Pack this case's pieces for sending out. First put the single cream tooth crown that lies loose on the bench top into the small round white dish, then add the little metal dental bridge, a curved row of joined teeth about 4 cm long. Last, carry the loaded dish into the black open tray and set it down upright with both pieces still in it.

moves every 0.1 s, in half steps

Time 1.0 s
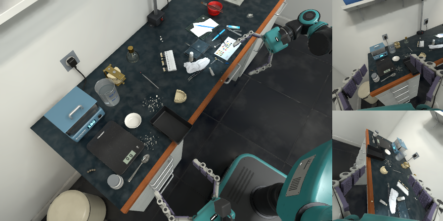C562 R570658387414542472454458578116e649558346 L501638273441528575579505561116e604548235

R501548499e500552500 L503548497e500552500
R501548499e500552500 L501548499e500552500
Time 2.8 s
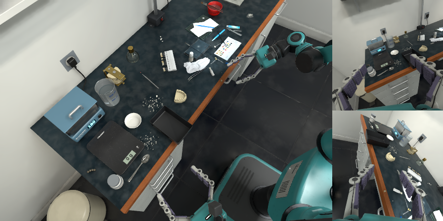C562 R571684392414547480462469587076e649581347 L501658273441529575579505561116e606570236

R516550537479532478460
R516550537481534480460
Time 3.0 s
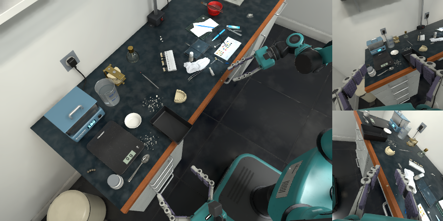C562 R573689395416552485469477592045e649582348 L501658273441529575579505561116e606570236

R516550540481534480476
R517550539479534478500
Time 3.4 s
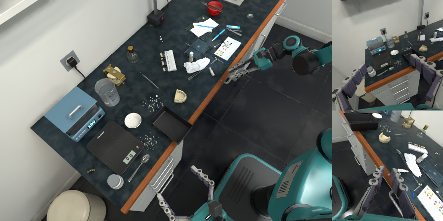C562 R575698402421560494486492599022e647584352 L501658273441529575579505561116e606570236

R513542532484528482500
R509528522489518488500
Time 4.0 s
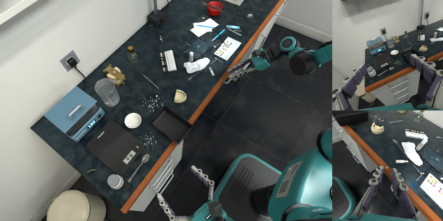C562 R577704406426567499499500600022e646586354 L501658273441529575579505561116e606570236

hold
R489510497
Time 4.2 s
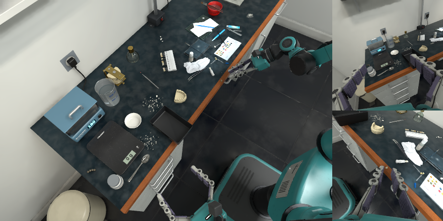C562 R577704406426567499499500600022e646586354 L501658273441529575579505561116e606570236

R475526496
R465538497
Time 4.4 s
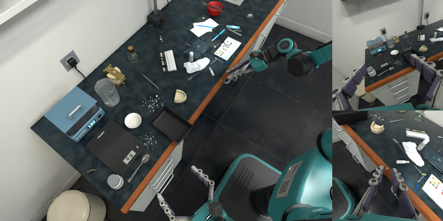C562 R574707406426567500499500600022e644587355 L501658273441529575579505561116e606570236

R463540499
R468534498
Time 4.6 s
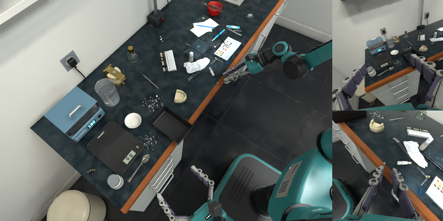C562 R571711406426567500499500600022e641590358 L501658273441529575579505561116e606570236

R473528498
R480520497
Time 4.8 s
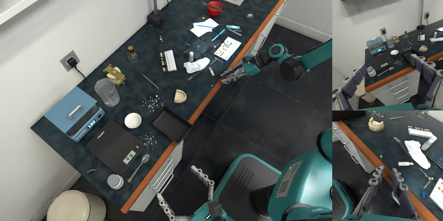C562 R568713406426567499499500600022e639592360 L501658273441529575579505561116e606570236

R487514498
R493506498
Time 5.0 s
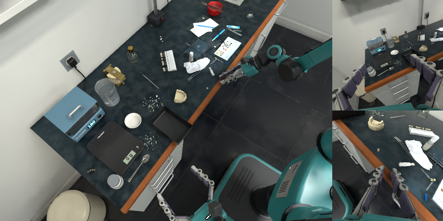C562 R567715406426567499499500600022e638593361 L501658273441529575579505561116e606570236

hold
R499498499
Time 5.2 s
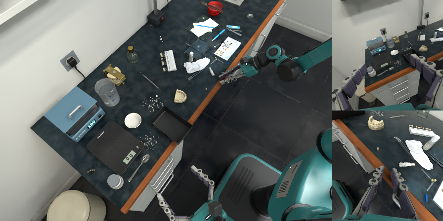C562 R567715406426567499499500600022e637594361 L501658273441529575579505561116e606570236

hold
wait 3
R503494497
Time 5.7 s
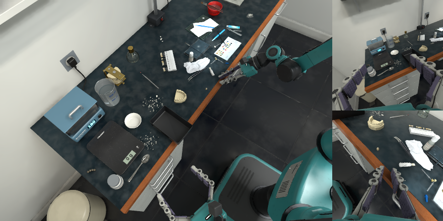C562 R567715406426567499499500600022e637594361 L501658273441529575579505561116e606570236

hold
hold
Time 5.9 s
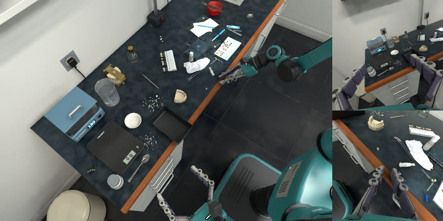C562 R567715406426567499499500600022e637594361 L501658273441529575579505561116e606570236

hold
hold
R493476496
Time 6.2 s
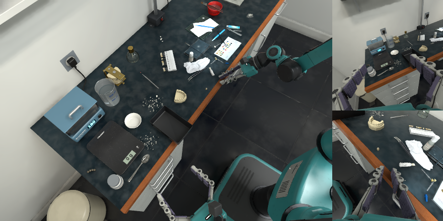C562 R567715406426567499499500600022e637594361 L501658273441529575579505561116e606570236

R485456490500498503500
R465450478
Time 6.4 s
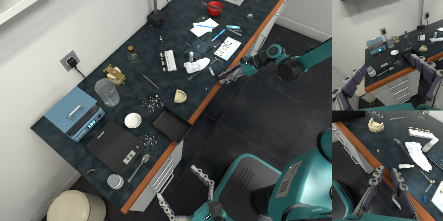C562 R566712405426567499499500600022e638592359 L501658273441529575579505561116e606570236

R447458467500496503500
R432474460500498503500
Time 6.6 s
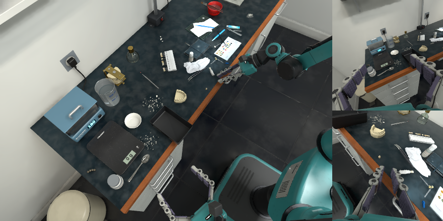C562 R563709404425567499498500600022e637589355 L501658273441529575579505561116e606570236

R428490458501498504500
R433506461501498504500
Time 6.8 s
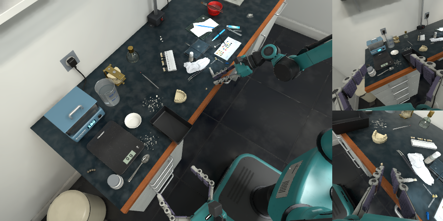C562 R555707399425566498497500600022e635589353 L501658273441529575579505561116e606570236

R442518467
R458526476500498503500
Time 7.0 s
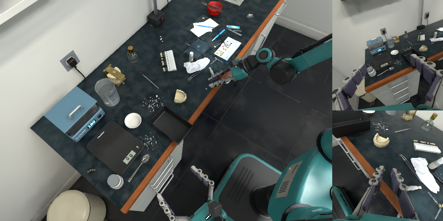C562 R550708396424565498497500600022e631590353 L501658273441529575579505561116e606570236

R472530482500498503500
R488528490
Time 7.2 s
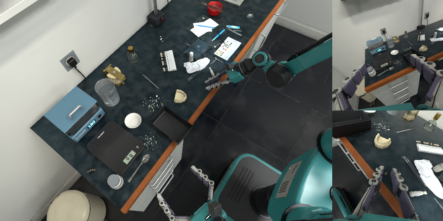C562 R547711395424565497496500600022e628593354 L501658273441529575579505561116e606570236

R496522496
R500514497
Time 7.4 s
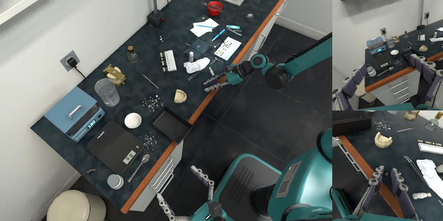C562 R546714394423564497496500600022e627595356 L501658273441529575579505561116e606570236

hold
hold
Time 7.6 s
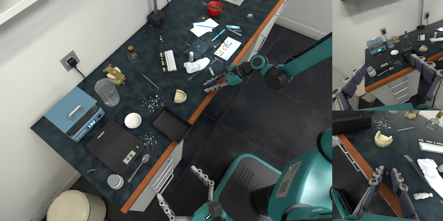C562 R546715394423564497496500600022e626595356 L501658273441529575579505561116e606570236

hold
hold
R503496500500498500486
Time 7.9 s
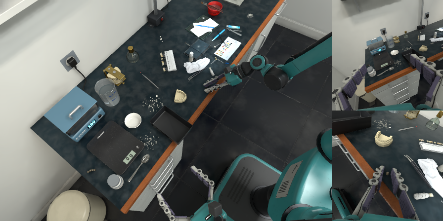C562 R546715394424564497496500600022e626596356 L501658273441529575579505561116e606570236

hold
hold
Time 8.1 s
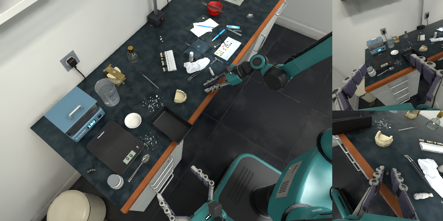C562 R546715394424564497495500600014e626596356 L501658273441529575579505561116e606570236

hold
hold
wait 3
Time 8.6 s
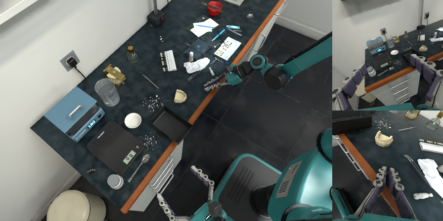C562 R546715394424564496495500600007e626596356 L501658273441529575579505561116e606570236

R496474496
R486452491500498500500
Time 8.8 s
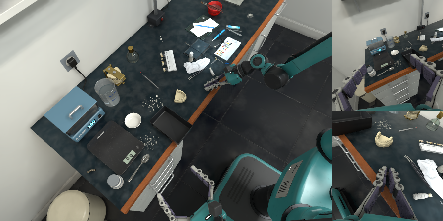C562 R546714394424564496495500600007e627595356 L501658273441529575579505561116e606570236

R460432477500496500500
R433428464
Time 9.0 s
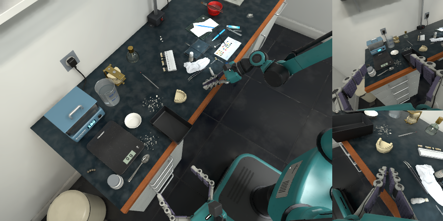C562 R542707392424565495494500600007e628591352 L501658273441529575579505561116e606570236

R405438452500494503500
R390452444500494503500
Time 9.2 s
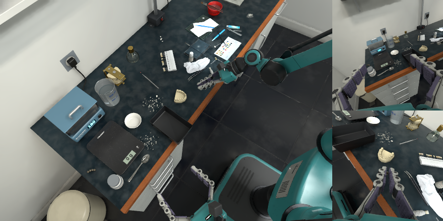C562 R534702388424565494492500600007e627589347 L501658273441529575579505561116e606570236

R383468440500494503500
R380478437500494503500
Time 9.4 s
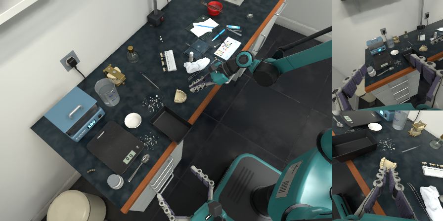C562 R524700383424565493490500600007e625588344 L501658273441529575579505561116e606570236

R379486435500494503500
R378492437500492500500
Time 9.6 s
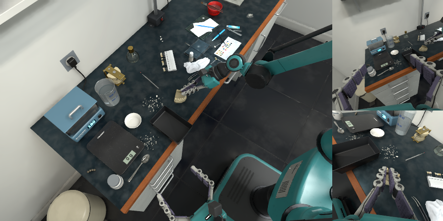C562 R513699377424564491488500599007e620589341 L501658273441529575579505561116e606570236

R378496437
R378500437499494501500
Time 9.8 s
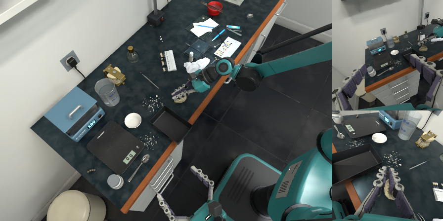C562 R502699372425565489486500599007e616592339 L501658273441529575579505561116e606570236

R379502435500494503500
R379504438500492503500
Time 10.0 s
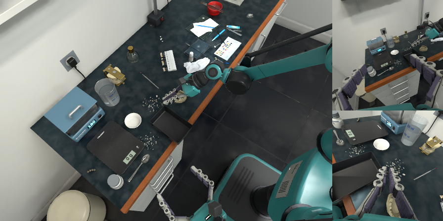C562 R492699366425565488484500599007e611595337 L501658273441529575579505561116e606570236

R379506438500492503500
R380508440500494503500
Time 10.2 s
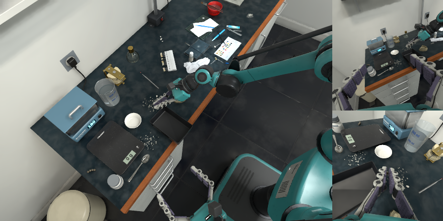C562 R481700361425565486482500598007e606599336 L501658273441529575579505561116e607570236

R387512441501494501500
R396514444
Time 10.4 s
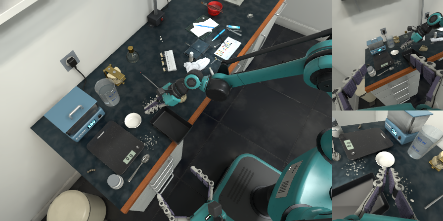C562 R471701356425565485480500598007e600604334 L501658273441529575579505561116e607570236

R417514455499496501500
R439512467499496501500
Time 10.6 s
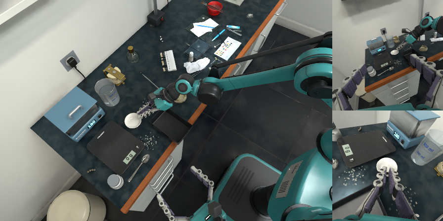C562 R465702353425565484479500598007e596608332 L501658273441529575579505561116e607570236

R465508483
hold
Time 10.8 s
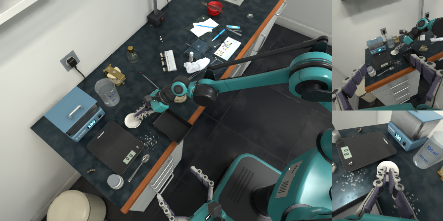C562 R461703351426565483478500598007e594611332 L501658273441529575579505561116e607570236

hold
hold
hold
